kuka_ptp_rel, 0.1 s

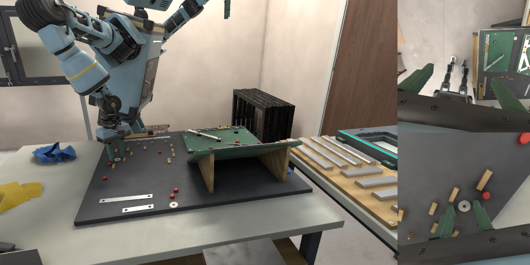R joints 53 118 -110 136 43 -29 77, 58 -487 34, 0 0 -100, -58 -82 0, 35. L joints 142 0 -87 46 -64 115 -126, 483 16 556, 0 0 -100, 0 -100 0, 110. Torso joints 482. Base. Camera 419 -1247 445, -6 92 -38, 100 6 0

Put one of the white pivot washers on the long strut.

R: PTP_REL {A1 0.23, A2 -0.32, A3 -0.37, A4 -0.22, A5 -0.39, A6 0.01, A7 0.33}
L: PTP_REL {A1 0.00, A2 -0.09, A3 -0.02, A4 -0.13, A5 -0.02, A6 0.02, A7 -0.05}
